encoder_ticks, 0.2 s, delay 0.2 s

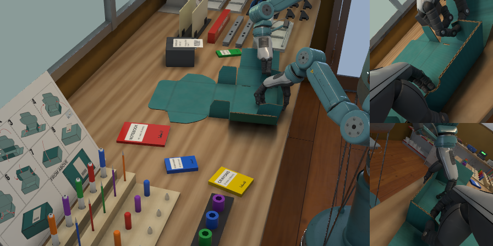R joints 72 40 -85 87 108 -60 -52, 438 -123 51, -17 1 -99, 1 100 0, 0, tips 17 37 106, 19 51 108, 6 44 67. L joints 27 14 -53 112 4 -86 41, 415 22 18, -2 0 -100, -96 27 2, 54, tips 16 -13 125, 21 -81 125, 4 -83 125. Torso joints 350. Base. Camera 471 1474 879, 14 -82 -55, -99 -17 1
2864,2501,1082,3034,3279,1369,1461,0,17,37,106,19,51,108,6,44,67,2359,2206,1451,3326,2091,1070,2517,54,16,-13,125,21,-81,125,4,-83,125,350,0,0,2048

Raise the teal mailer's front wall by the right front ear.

2851,2483,1086,2988,3284,1364,1427,0,19,51,98,22,37,98,6,44,63,2361,2202,1450,3301,2109,1063,2509,58,15,-10,125,21,-84,126,4,-84,125,349,0,0,2048
